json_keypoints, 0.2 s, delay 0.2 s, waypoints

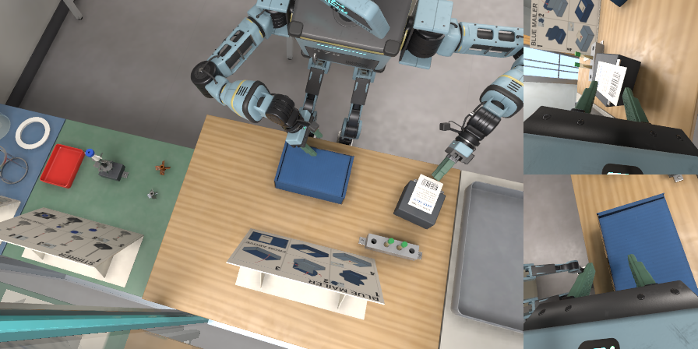R 462 -4 120, 3 57 -82, 100 -3 1, 60. L 460 396 101, 79 -38 -49, -49 9 -87, 46. Base. Camera 1000 63 1337, -30 -16 -94, -29 95 -7
{"right": {"points": [459.1, -72.3, 218.0, 422.3, -2.4, 119.1, 502.3, -4.6, 120.2]}, "left": {"points": [365.0, 441.7, 159.9, 443.3, 399.4, 72.9, 475.7, 393.4, 130.0]}, "base": [0.0, 0.0, 0.000]}

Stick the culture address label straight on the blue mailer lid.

{"right": {"points": [450.3, -125.3, 226.3, 422.6, -52.4, 126.7, 502.0, -62.2, 129.6]}, "left": {"points": [374.9, 435.3, 153.2, 453.9, 394.6, 66.1, 486.2, 388.4, 123.2]}, "base": [-0.1, 0.0, 0.000]}
